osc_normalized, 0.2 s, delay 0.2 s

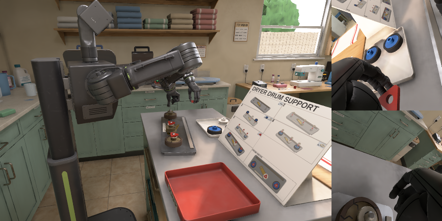R 475 60 101, 0 0 -100, 77 64 0, 26, tips 13 13 91, 13 66 91, 5 36 62, -8 34 55, -18 33 50. L 633 66 111, 0 0 -100, -10 99 0, 29, tips 13 -18 104, 20 -60 105, 6 -60 105, -9 -35 47, -18 -35 43. Base. Camera -36 -900 434, 42 85 -31, 90 -45 -1

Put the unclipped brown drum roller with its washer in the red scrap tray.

[-0.006, 0.000, -0.132, 0.000, 0.000, 0.000, 0.51, -0.006, 0.015, -0.001, -0.006, -0.010, -0.006, 0.000, 0.000, -0.012, 0.000, 0.000, -0.012, -0.001, 0.000, -0.013, 0.000, 0.000, 0.000, 0.000, 0.000, 0.000, 0.65, 0.000, 0.000, 0.000, 0.000, 0.000, 0.000, 0.000, 0.000, 0.000, 0.000, 0.000, 0.000, 0.000, 0.000, 0.000, 0.000, 0.000, 0.000]
